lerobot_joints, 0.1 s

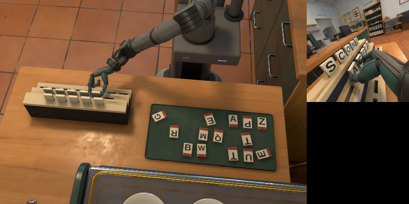R joints 7 53 -52 121 -19 -58 121, 424 -386 100, 91 -1 -43, -1 -100 1, 18, tips 13 19 104, 13 60 105, 5 38 52. Torso joints 520. Base. Camera 1171 -79 1334, -51 -6 -86, -10 99 -1
{"j1.pos": 7.1, "j2.pos": 52.6, "j3.pos": -52.5, "j4.pos": 120.6, "j5.pos": -19.1, "j6.pos": -58.1, "j7.pos": 120.7, "grip.pos": 23, "thumb_x.pos": 12.7, "thumb_y.pos": 18.5, "thumb_z.pos": 104.5, "index_x.pos": 13.1, "index_y.pos": 60.3, "index_z.pos": 105.4, "middle_x.pos": 5.1, "middle_y.pos": 38.4, "middle_z.pos": 52.3, "t1.pos": 520.4, "forward.pos": 0.0, "left.pos": 0.0, "turn_left.pos": 0.0}

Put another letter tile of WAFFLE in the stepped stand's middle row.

{"j1.pos": 7.4, "j2.pos": 52.5, "j3.pos": -52.2, "j4.pos": 120.4, "j5.pos": -19.8, "j6.pos": -57.8, "j7.pos": 121.3, "grip.pos": 4, "thumb_x.pos": 13.9, "thumb_y.pos": 28.5, "thumb_z.pos": 102.5, "index_x.pos": 14.2, "index_y.pos": 49.3, "index_z.pos": 103.2, "middle_x.pos": 5.2, "middle_y.pos": 38.4, "middle_z.pos": 52.2, "t1.pos": 520.4, "forward.pos": 0.1, "left.pos": 0.1, "turn_left.pos": 0.0}
